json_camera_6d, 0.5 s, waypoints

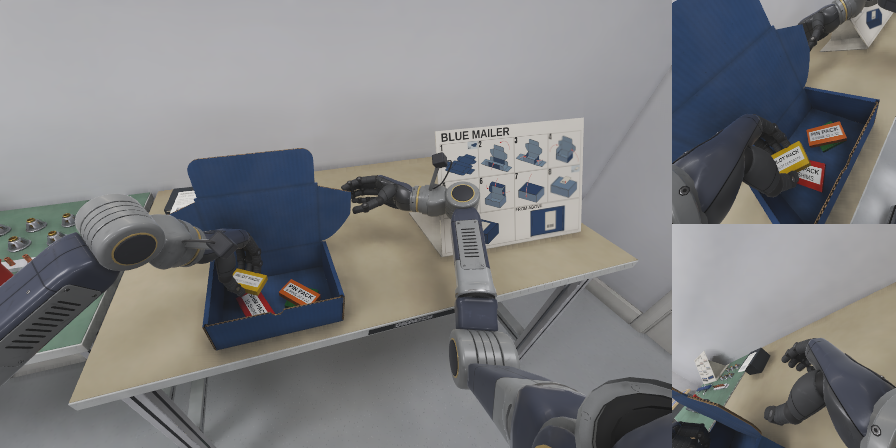R 38 -60 657, -95 32 -6, -25 -61 76, 72, tips 15 3 125, 21 90 125, 4 90 125, -12 91 122, -27 92 108. L -164 99 522, 16 78 60, -26 63 -73, 35, tips 15 -19 124, 21 -69 126, 4 -70 125, -13 -70 122, -27 -65 109. Base. Camera 1363, 0 -78 -62
{"right": {"position": [0.038, -0.060, 0.657], "rotation": [-0.202, -0.730, -0.653, -0.251, -0.606, 0.755], "gripper": 0.072, "thumb": [0.015, 0.003, 0.125], "index": [0.021, 0.090, 0.125], "middle": [0.004, 0.090, 0.125], "ring": [-0.012, 0.091, 0.122], "little": [-0.027, 0.092, 0.108]}, "left": {"position": [-0.164, 0.099, 0.522], "rotation": [0.951, 0.038, -0.308, -0.263, 0.626, -0.735], "gripper": 0.035, "thumb": [0.015, -0.019, 0.124], "index": [0.021, -0.069, 0.126], "middle": [0.004, -0.070, 0.125], "ring": [-0.013, -0.070, 0.122], "little": [-0.027, -0.065, 0.109]}, "base": [0.000, 0.000, 0.000]}

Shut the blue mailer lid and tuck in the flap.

{"right": {"position": [0.038, -0.060, 0.657], "rotation": [-0.201, -0.735, -0.648, -0.250, -0.601, 0.759], "gripper": 0.071, "thumb": [0.015, 0.004, 0.125], "index": [0.021, 0.090, 0.125], "middle": [0.004, 0.090, 0.125], "ring": [-0.012, 0.090, 0.122], "little": [-0.027, 0.092, 0.108]}, "left": {"position": [-0.163, 0.153, 0.565], "rotation": [0.952, 0.034, -0.304, -0.257, 0.627, -0.735], "gripper": 0.019, "thumb": [0.016, -0.036, 0.121], "index": [0.020, -0.059, 0.124], "middle": [0.005, -0.065, 0.124], "ring": [-0.013, -0.068, 0.121], "little": [-0.027, -0.066, 0.109]}, "base": [0.000, 0.000, 0.000]}
